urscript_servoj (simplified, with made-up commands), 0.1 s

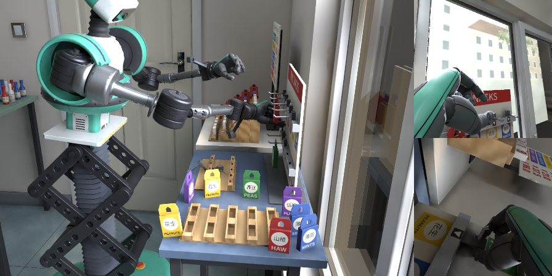R joints 75 -2 -91 60 -8 -24 8, 655 204 154, 94 3 -33, -2 100 4, 6, tips 15 33 124, 16 62 125, 7 45 63, -10 43 56, -22 42 51. L joints 7 59 -5 127 -36 13 132, 474 126 351, 36 -87 -34, -60 6 -80, 8, tips 15 -30 124, 15 -63 126, 6 -44 74, -10 -41 66, -21 -39 59. Torso joints 256. Base. Camera 528 -1213 583, -11 94 -33, 99 11 0
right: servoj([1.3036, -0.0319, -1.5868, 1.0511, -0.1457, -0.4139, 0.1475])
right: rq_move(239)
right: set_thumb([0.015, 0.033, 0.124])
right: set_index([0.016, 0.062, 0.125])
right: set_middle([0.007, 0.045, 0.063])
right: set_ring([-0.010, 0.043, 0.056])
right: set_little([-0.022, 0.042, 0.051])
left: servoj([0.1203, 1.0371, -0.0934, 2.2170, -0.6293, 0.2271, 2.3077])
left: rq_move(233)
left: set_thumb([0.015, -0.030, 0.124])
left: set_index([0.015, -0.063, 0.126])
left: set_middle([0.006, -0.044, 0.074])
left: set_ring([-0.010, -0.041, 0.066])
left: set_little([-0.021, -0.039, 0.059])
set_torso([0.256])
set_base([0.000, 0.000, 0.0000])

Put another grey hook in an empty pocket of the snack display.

right: servoj([1.2851, -0.0393, -1.5778, 1.0323, -0.1741, -0.4026, 0.1551])
right: rq_move(255)
right: set_thumb([0.016, 0.046, 0.120])
right: set_index([0.018, 0.050, 0.121])
right: set_ring([-0.010, 0.044, 0.055])
left: set_thumb([0.015, -0.031, 0.124])
left: set_little([-0.021, -0.038, 0.058])
